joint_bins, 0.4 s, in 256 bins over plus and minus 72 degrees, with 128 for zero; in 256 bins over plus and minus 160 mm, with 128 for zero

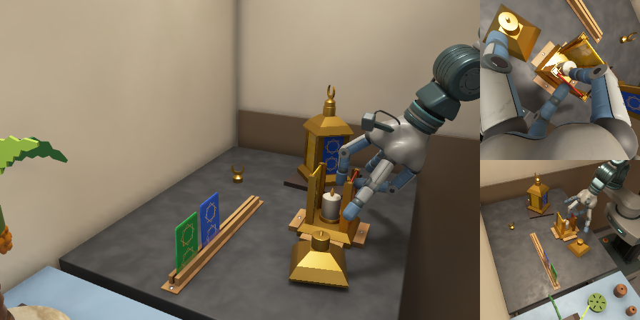R joints 80 -118 -9 141 19 23 117, 413 -40 102, 49 0 -87, 0 -100 0, 160, tips 0 -113 147, 36 0 158, 0 112 147, 9 0 140. Torso joints 493. Base. Camera 332 645 414, 41 -84 -36, -90 -44 1

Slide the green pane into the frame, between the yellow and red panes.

128 127 126 127 129 131 127 255 128 128 128 128 128 128 128 128 128 127 128 129 128 128 128 128
